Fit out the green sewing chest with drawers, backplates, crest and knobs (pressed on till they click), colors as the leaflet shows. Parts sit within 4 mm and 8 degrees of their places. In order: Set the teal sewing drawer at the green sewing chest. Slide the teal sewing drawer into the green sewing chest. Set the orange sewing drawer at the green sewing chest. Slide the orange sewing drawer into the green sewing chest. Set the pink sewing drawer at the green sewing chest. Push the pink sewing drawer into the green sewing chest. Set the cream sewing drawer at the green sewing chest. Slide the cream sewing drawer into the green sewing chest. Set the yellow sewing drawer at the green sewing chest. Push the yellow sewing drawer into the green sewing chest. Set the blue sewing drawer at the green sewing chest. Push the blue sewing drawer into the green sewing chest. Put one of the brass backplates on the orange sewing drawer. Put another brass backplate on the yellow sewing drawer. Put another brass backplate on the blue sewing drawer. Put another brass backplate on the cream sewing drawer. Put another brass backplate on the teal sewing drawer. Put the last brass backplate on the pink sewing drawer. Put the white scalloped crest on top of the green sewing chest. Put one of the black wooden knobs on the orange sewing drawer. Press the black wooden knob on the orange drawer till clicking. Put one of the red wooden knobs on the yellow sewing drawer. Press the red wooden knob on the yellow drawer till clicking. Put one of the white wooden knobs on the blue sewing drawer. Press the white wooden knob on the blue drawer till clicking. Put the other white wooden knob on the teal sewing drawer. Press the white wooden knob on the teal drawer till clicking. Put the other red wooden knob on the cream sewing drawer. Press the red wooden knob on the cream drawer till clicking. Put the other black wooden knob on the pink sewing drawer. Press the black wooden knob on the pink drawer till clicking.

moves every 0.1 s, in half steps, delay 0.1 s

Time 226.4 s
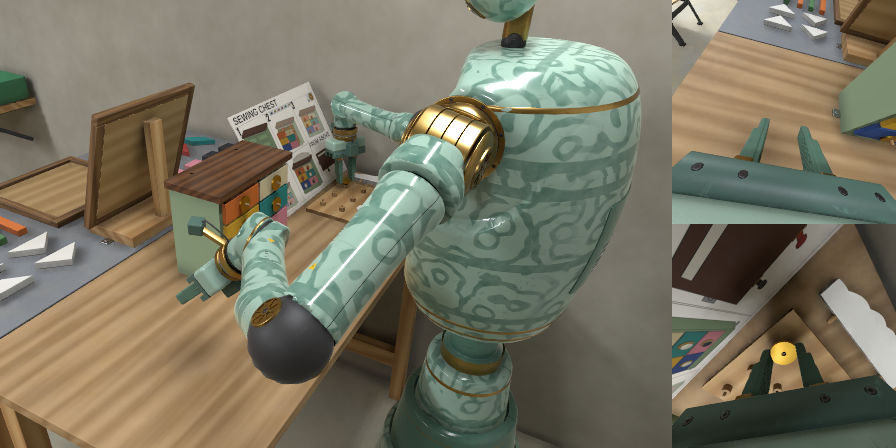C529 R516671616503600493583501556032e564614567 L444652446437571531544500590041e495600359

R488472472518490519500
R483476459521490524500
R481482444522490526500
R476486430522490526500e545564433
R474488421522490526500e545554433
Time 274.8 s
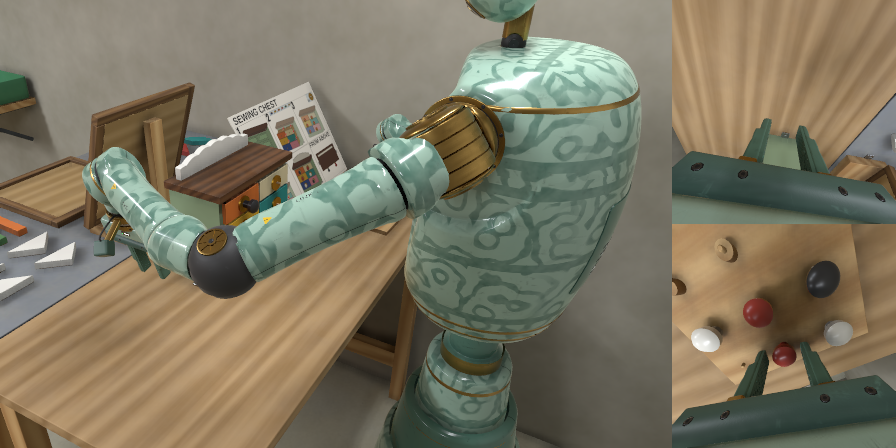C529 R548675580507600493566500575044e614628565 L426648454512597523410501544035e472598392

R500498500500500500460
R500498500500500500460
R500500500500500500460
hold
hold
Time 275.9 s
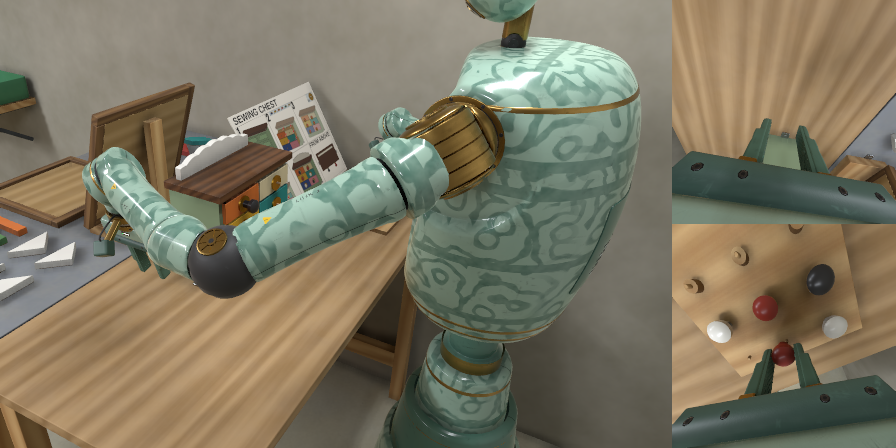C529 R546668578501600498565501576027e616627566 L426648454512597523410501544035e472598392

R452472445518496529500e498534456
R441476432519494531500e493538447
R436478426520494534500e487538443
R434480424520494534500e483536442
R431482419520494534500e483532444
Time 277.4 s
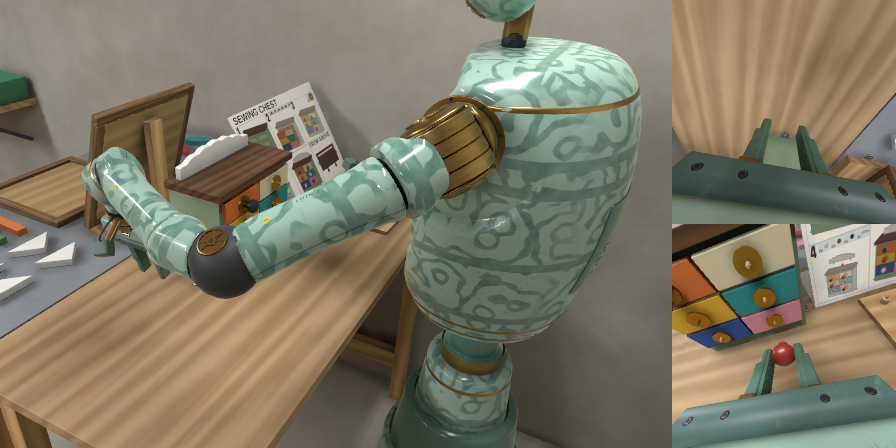C529 R492654517424553538548505587027e593643533 L426648454512597523410501544035e472598392

R426488426521494532500
R427488430521494532500
R429488439521494532500
R433490453521496532500
R444494470516498527500
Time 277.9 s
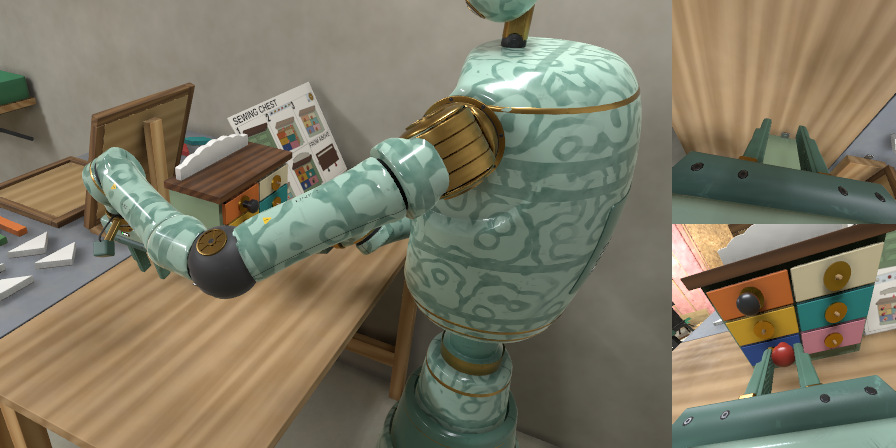C529 R473650500412520543544501590027e576641524 L426648454512597523410501544035e472598392

R460496486512500517500
R478498497506500508500
R493500502503500503500
R501502502
hold
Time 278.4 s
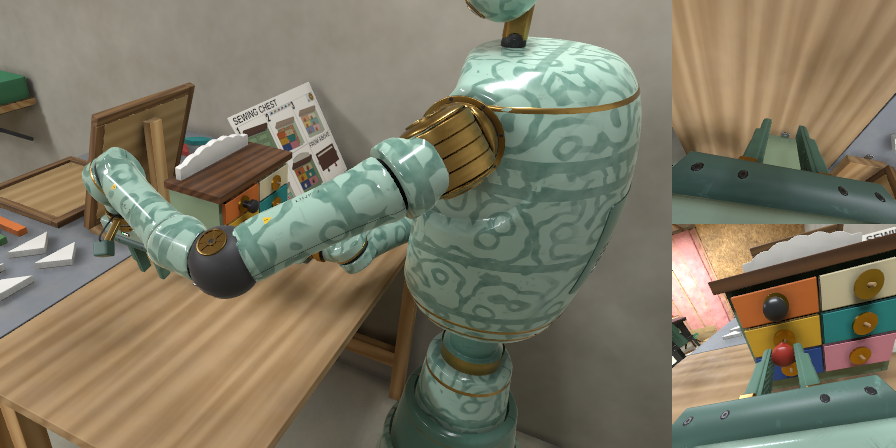C529 R467649498410510543543500590027e571639522 L426648454512597523410501544035e472598392

hold
hold
hold
R492502506500502500500
R485502509
R486500507498502500500
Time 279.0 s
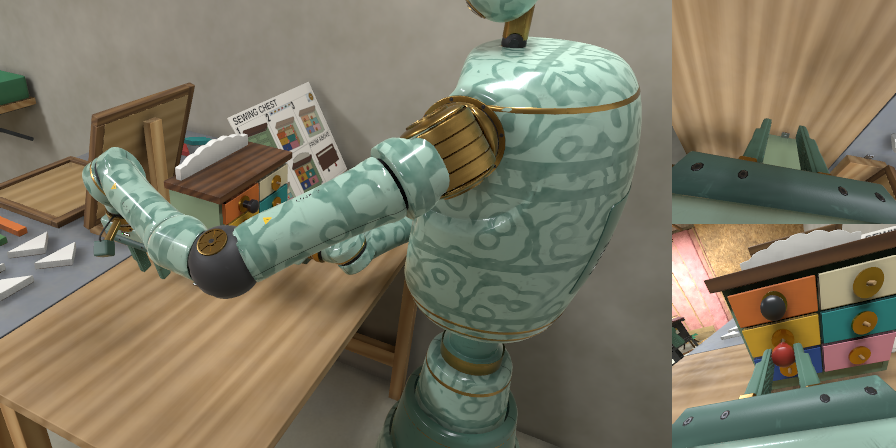C529 R466650499411510544544500590027e570638521 L426648454512597523410501544035e472598392

R492500506
R495500505
R495500503
R493500502
R491500504
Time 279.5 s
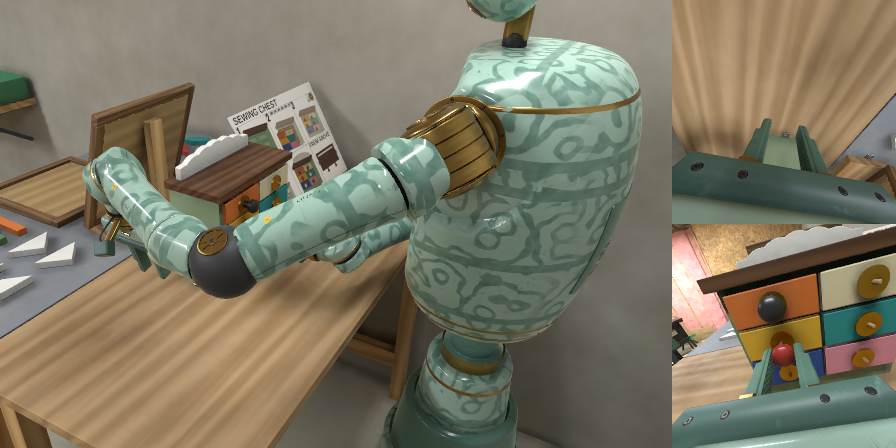C529 R464650500411510545545500589027e569638521 L427648454512597523410500544035e472598392

R490500506
hold
hold
hold
R495500503500500498500 L502498500
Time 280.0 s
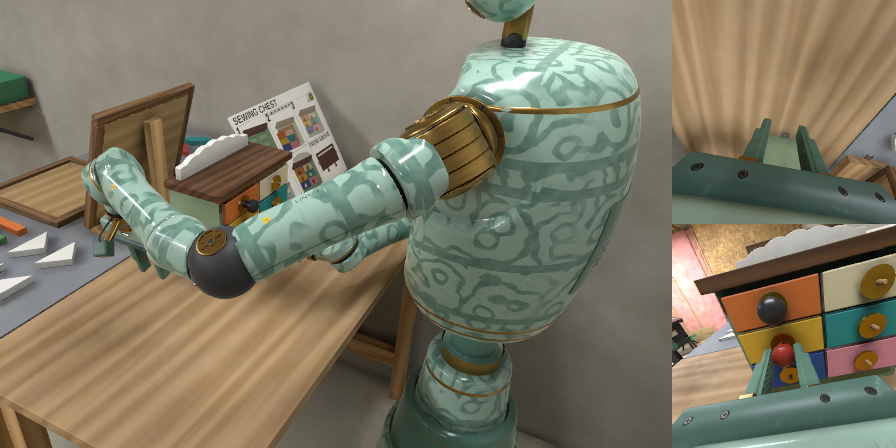C529 R463650500411510544545500589027e568637521 L426649454512597523410501544035e472598392

R493500504
R493500504
R497500503500500500510
R500500502500500500508
hold
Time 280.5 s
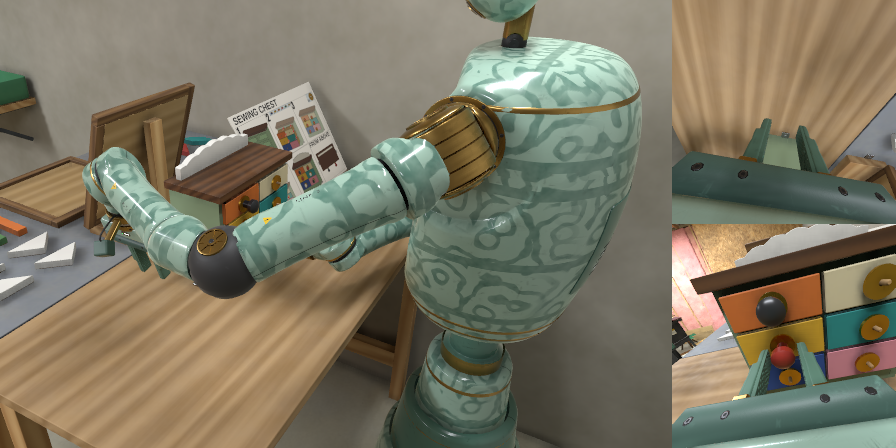C529 R462650501411511544545500589036e567637522 L426648454512597523410501544035e472598392

hold
R503498497
R512496493
R524496487498500501500
R528498486
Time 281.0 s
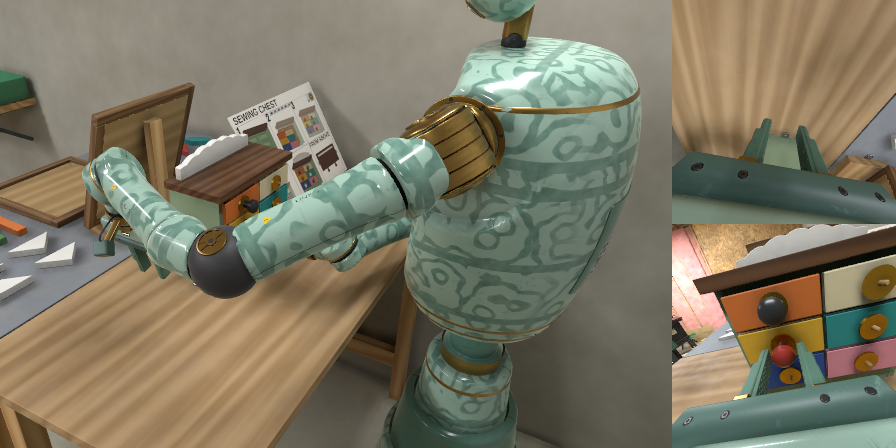C529 R464650500411511544545500590035e569638521 L426648454512597523410501544035e472598392

R525500490
R514500495
hold
hold
R502498500500500500480
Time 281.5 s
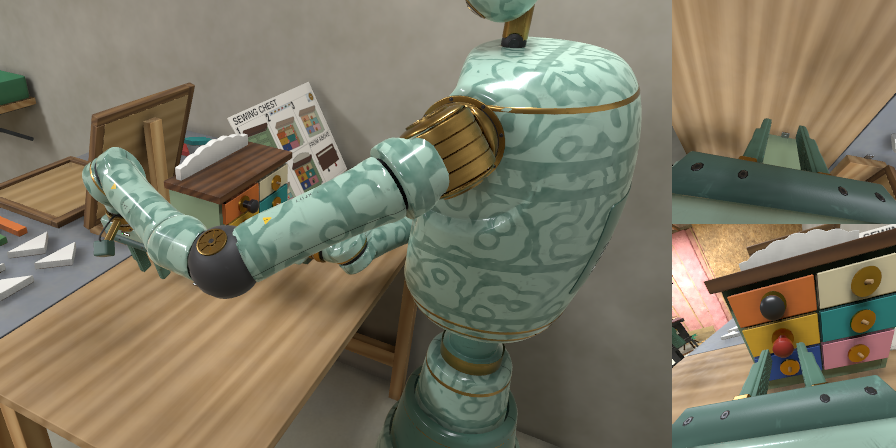C529 R467650498411511544545501589035e571639521 L426648454512597523410501544035e472598392

hold
R502500500
hold
R500500500
R496498501
R491498504
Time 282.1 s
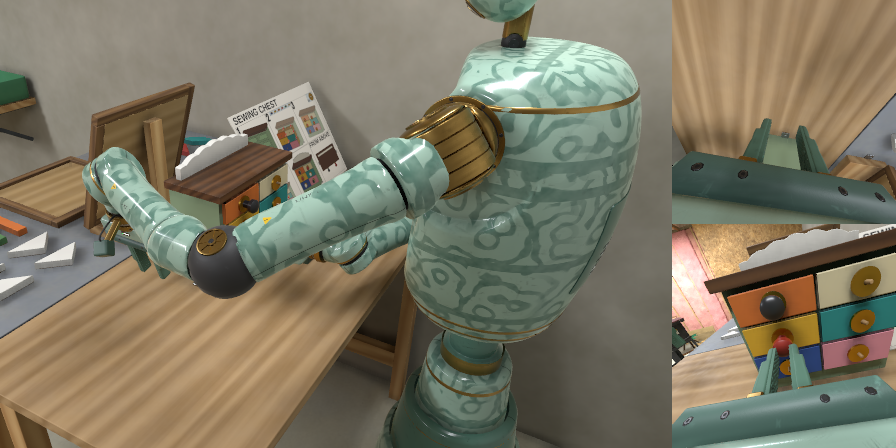C529 R467650498411511544545501589015e571639521 L426648454512597523410501544035e472598392

R488500505
R485502509
R483502510
R481502512
hold
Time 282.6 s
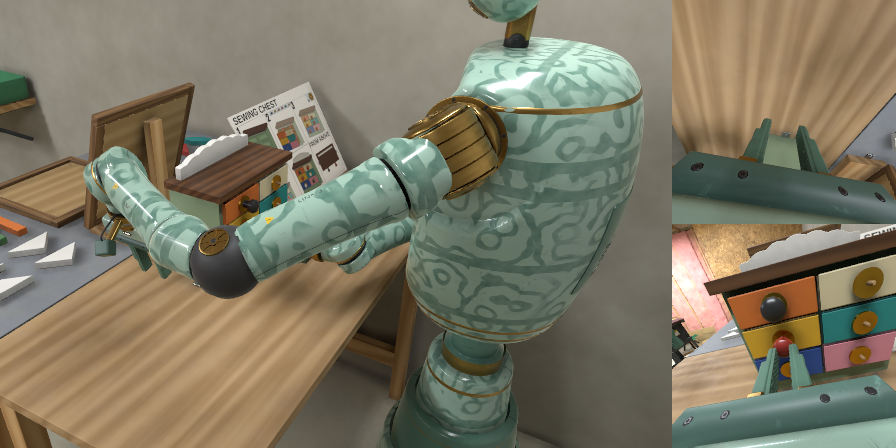C529 R466649499411510544545501590015e570638521 L427648454512597523410500544035e472598392

hold
R486502507
R490502506500500498520
R492502506
R493502504
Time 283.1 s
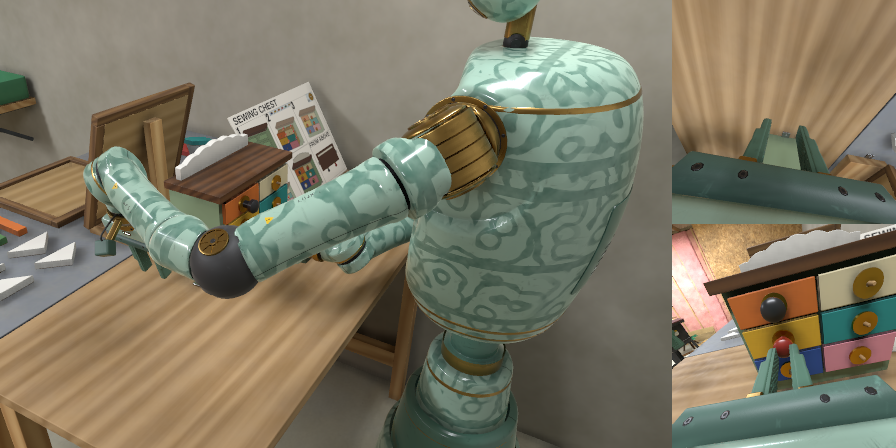C529 R466650499411511544545500589035e570638521 L426648454512597523410500544035e472598392

hold
R502498499
R495498503
R486500507
R486500507
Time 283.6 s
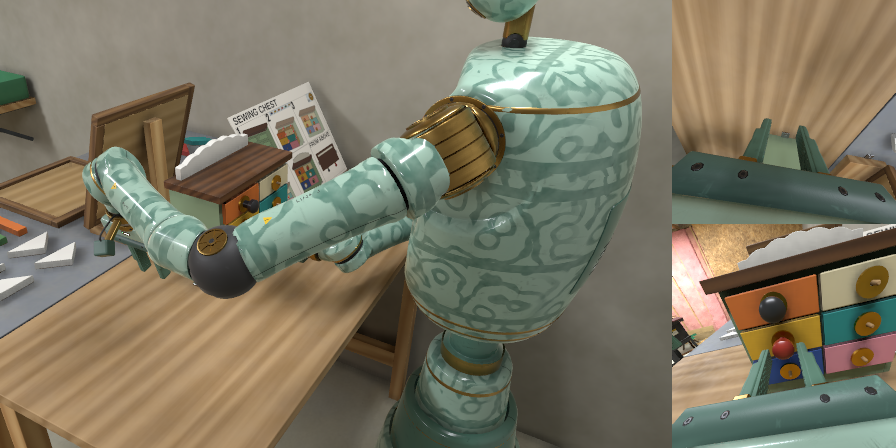C529 R464650500411511544545500589035e569638521 L426648454512597523410500544035e472598392

R490498506
R495498503
hold
hold
R500498498500500502464
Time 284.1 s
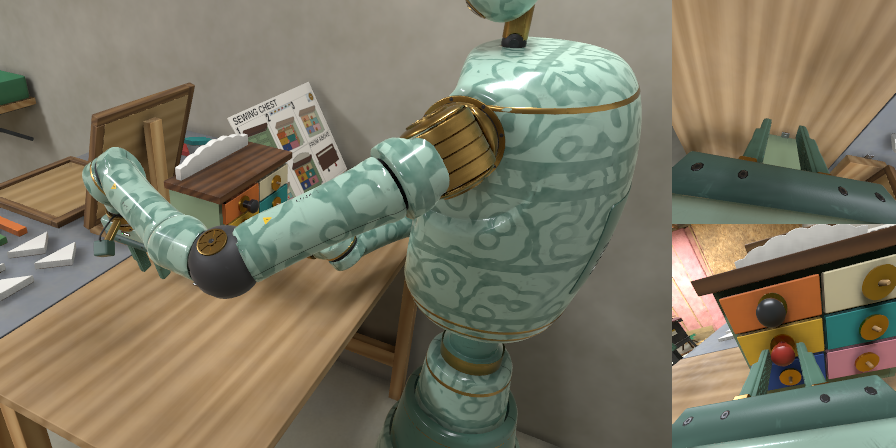C529 R462650501411511544545500589035e568637521 L426648454512597523410501544035e472598392

hold
R502500500500500500500
hold
hold
R505500497
R509500496
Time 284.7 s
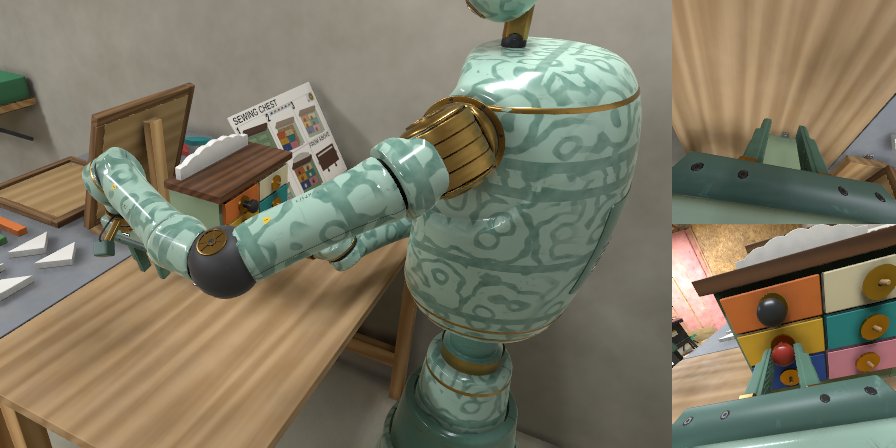C529 R462650501411511544545501590027e568637521 L426648454512597523410501544035e472598392

R512500495
R509500496
hold
hold
R502500500
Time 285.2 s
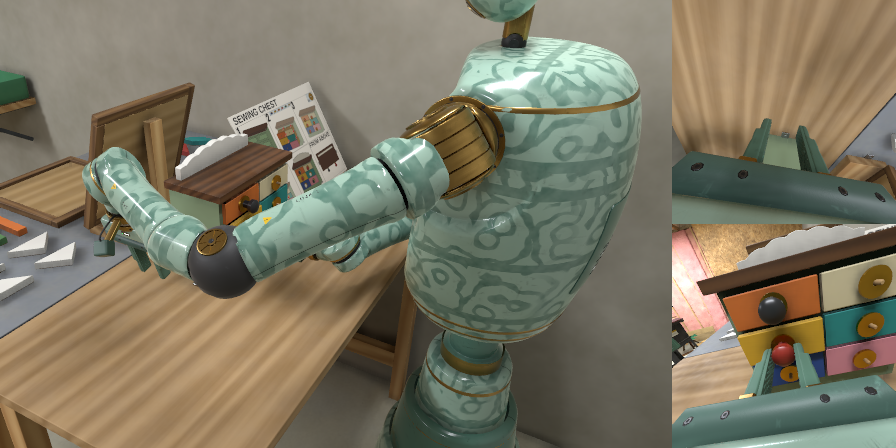C529 R464650500411510544545501590027e569638521 L426648454512597523410501544035e472598392

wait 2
R495500503
R490500506
R488500505
R490500506
R493500502
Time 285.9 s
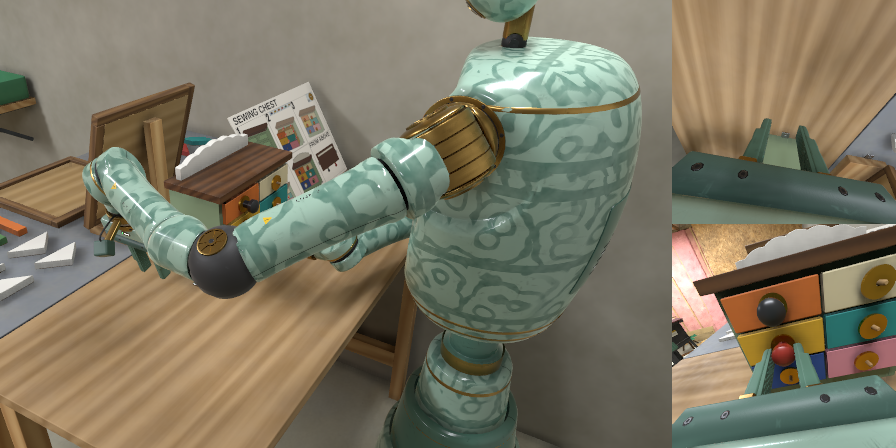C529 R462650501411510544545501589027e568637521 L426648454512597523410501544035e472598392

R495500503500500500517
Re494496507
hold
hold
hold
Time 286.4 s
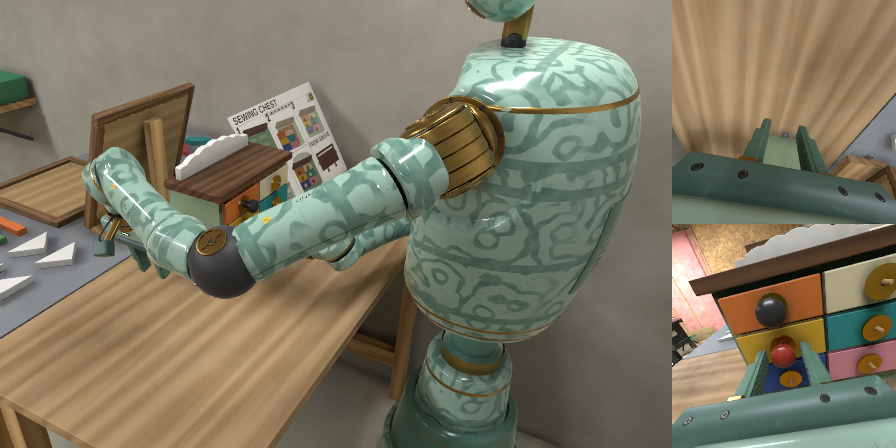C529 R461650501411510544545501589044e567637522 L426649455512597523410501544035e472598392

R502498499
hold
hold
R523498489
R547498485499500498500
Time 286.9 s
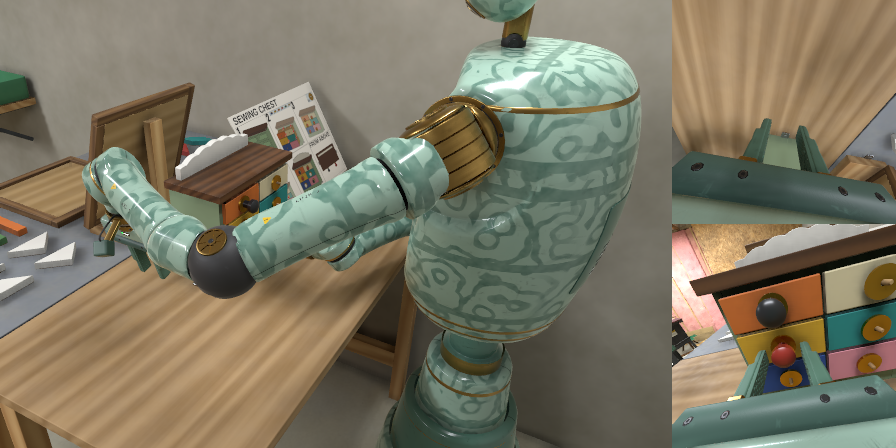C529 R462650501411510544545501589044e568637521 L426648454512597523410501544035e472598392

R567502502492500490500
R575504529486502480500
R577506556481504475500
R575506572480504472500e570512550
R576506583479504470500
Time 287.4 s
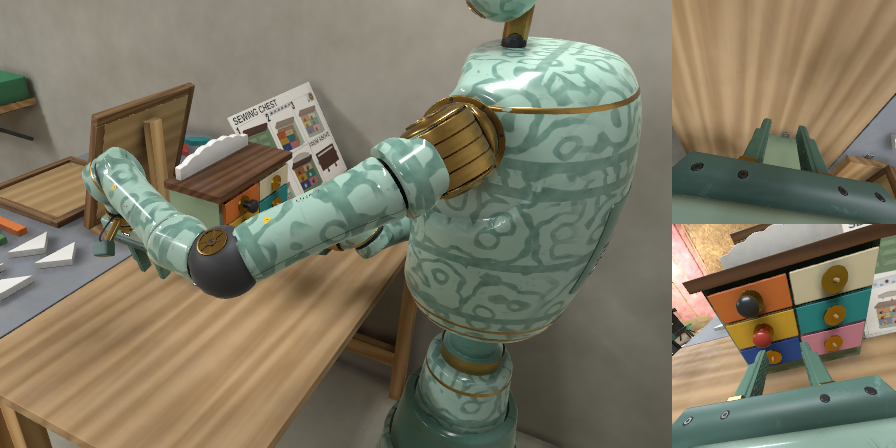C529 R480651507414528543546504589044e585643530 L426648454512597523410501544035e472598392

R575508587479504468500
R574508586479504468500
R572508586479506468500
R573510588477506468500
R571510588477504468500
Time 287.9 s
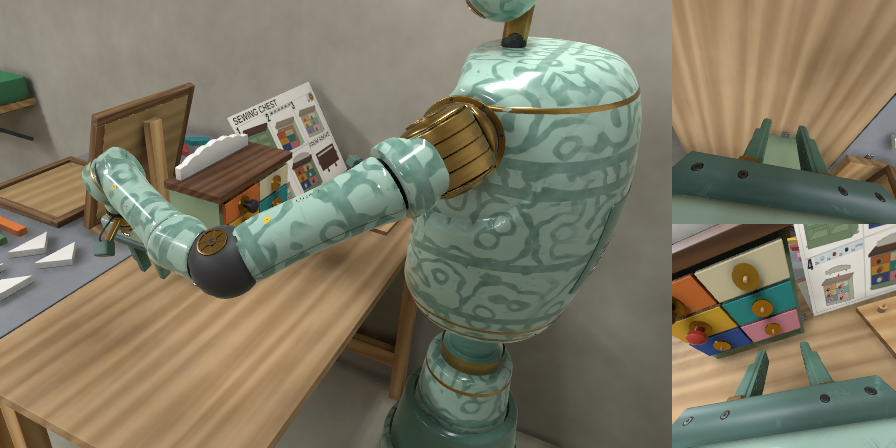C529 R499653529428559537550508586044e602642541 L426648454512597523410501544035e472598392

R573510588480504466500
R573510588480504466500
R571512588479504468500
R571512588480506466500
R573514588480506466500
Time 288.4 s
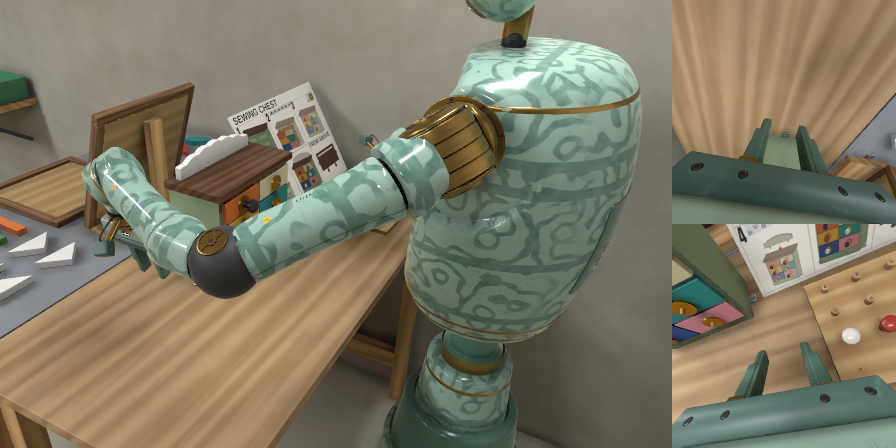C529 R518656552449583524555509583044e613636553 L426648454512597523410501544035e472598392

R573514588480504466500
R574514586480504466500e527456558
R575516587480506466500e524454553
R574518586480506464500e521452550
R574520586482506465500e515452549
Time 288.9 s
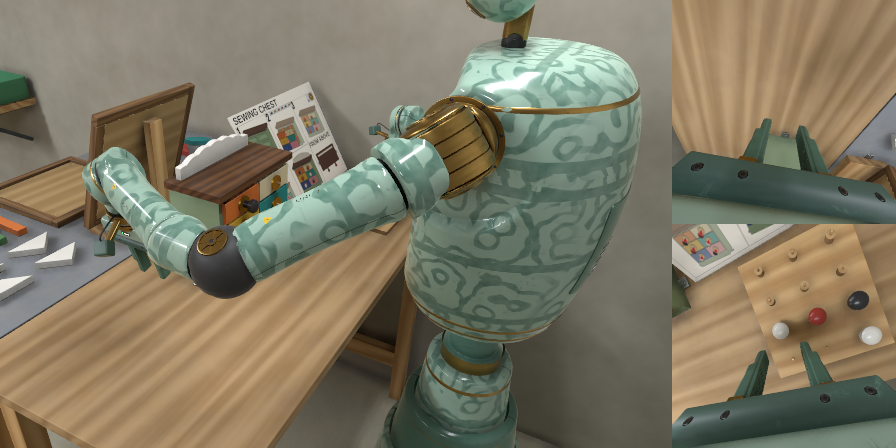C529 R538660574477597509561507579044e621624568 L426648455512597523410501544035e472598392

R573522582483506467500e508456541
R570524577483504467500e504464534
R557522561486504472500
R541518543491504479500
R523508522
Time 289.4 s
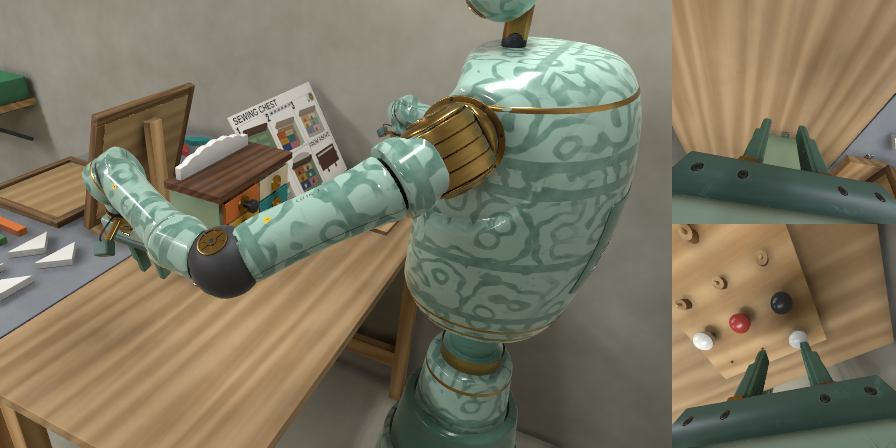C529 R555666593505600494565501576044e621616576 L426648455512597523410501544035e472598392

hold
hold
R500500500
hold
hold
hold
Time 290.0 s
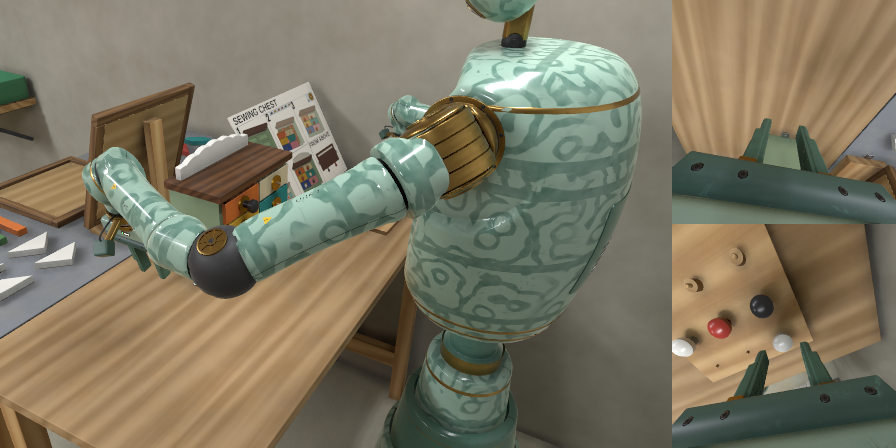C529 R556667595508600493566500576044e621615576 L426648455512597523410501544035e472598392

R498516500
R498534501500502500500
R500538500
R500532500
R500518500
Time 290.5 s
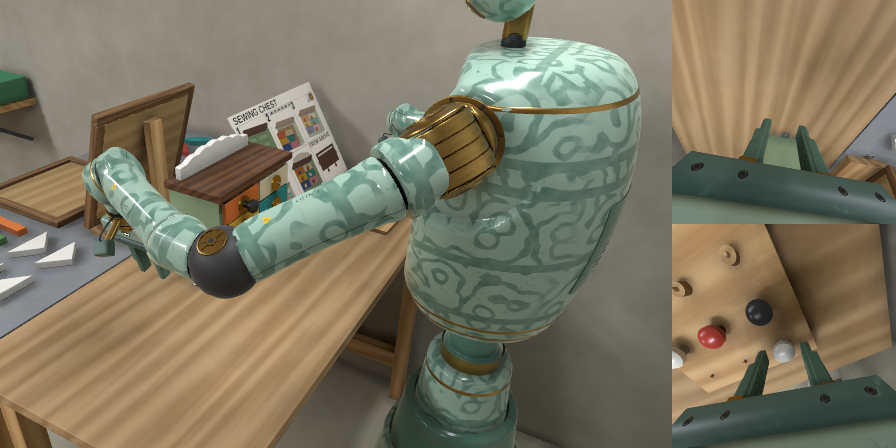C529 R556674595508599493566500575044e620619573 L426648455512597523410501544035e472598392

hold
R500500500
R500500500502500500460
R500500498500500500460
R500498498500500500467
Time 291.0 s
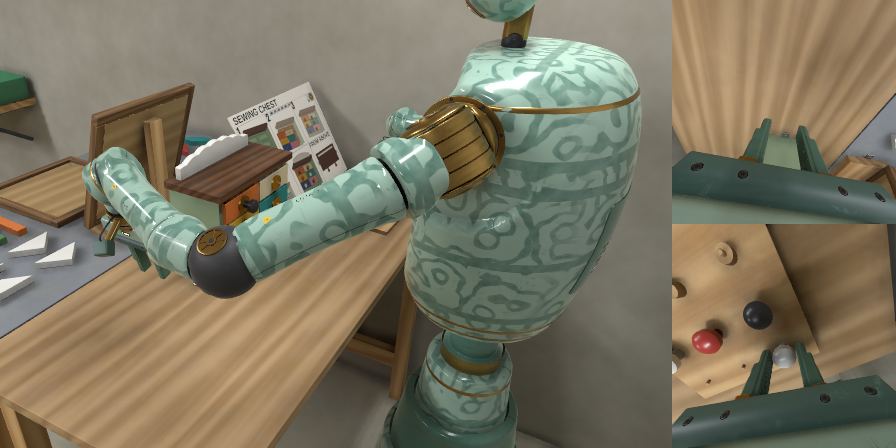C529 R556675595507600494566500575027e620620573 L426648455512597523410501544035e472598392

hold
hold
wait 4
Re506480518
Re509462531
Re508456533
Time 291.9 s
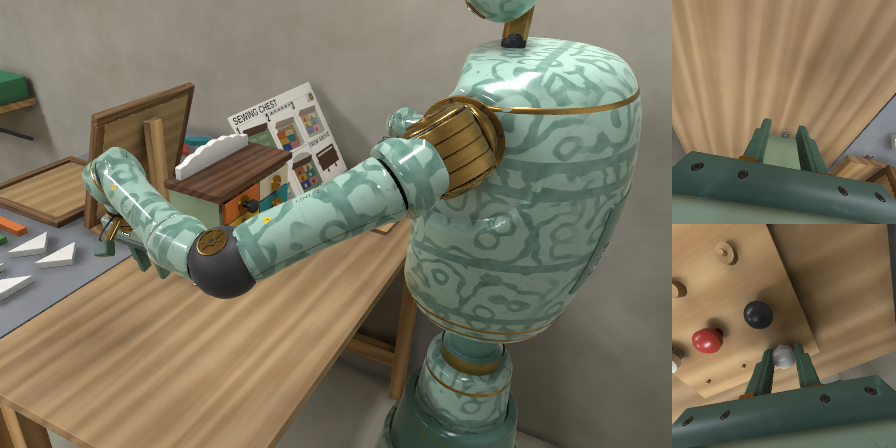C529 R556675595508600494566499575027e621616576 L426648455512597523410501544035e472599392

R502494500e506460526
R502482500e506472518
R495470495501498504500
R483462475503496511500
R466460453508494518500
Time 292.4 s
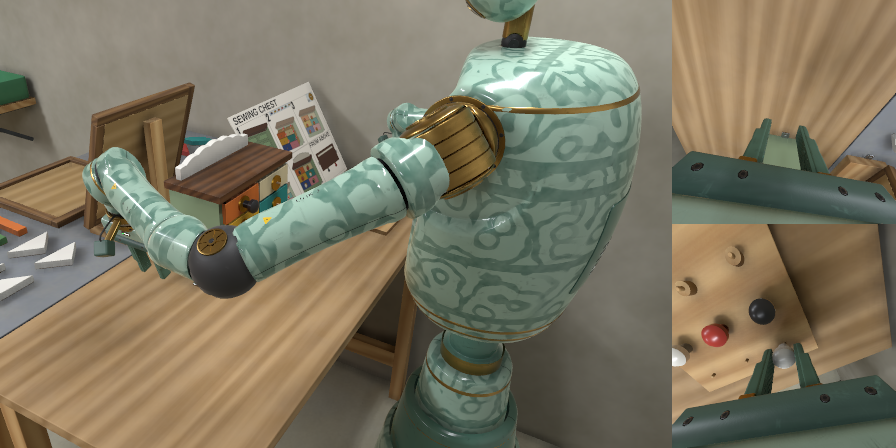C529 R554670593504600495565501576027e623608580 L426648455512597523410501544035e472598392

R451472432512494526500
R438482419517494533500
R431490411519494533500e496550464
R432494409519494533500e487562453
R432498409520494534500e482566448
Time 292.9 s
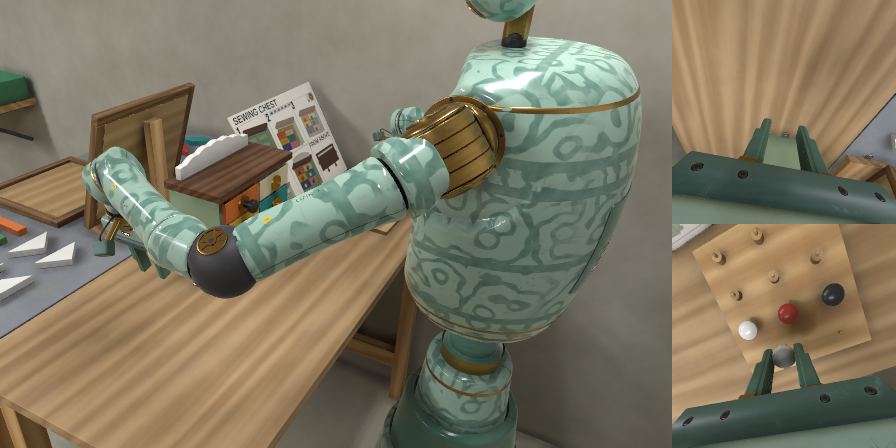C529 R538665572477597510560506580027e623617574 L426648454512597523410501544035e472598392

R431498411520496534500e478566441
R429498410520496534500e471566433
R431498411521496532500e470560429
R431500411521496532500e468554428
R429500410520496534500
